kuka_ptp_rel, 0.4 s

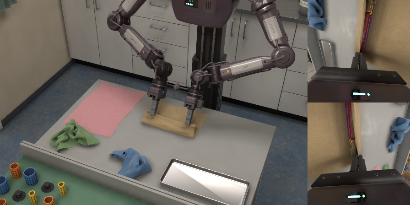R joints 16 40 -72 107 13 -64 -25, 417 -98 889, 55 -1 -84, 84 0 55, 2. L joints 29 38 -84 106 2 -67 -7, 418 73 890, 55 0 -84, -84 1 -55, 2. Torso joints 900. Base. Camera 1699 501 2069, -71 -33 -62, -41 91 -1

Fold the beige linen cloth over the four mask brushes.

R: PTP_REL {A1 2.27, A2 0.63, A3 -5.70, A4 -0.29, A5 7.07, A6 1.11, A7 -1.94}
R: GRIP(0.0)
L: PTP_REL {A1 2.57, A2 -0.10, A3 -6.02, A4 -0.23, A5 7.62, A6 -0.01, A7 -2.47}
L: GRIP(1.9)
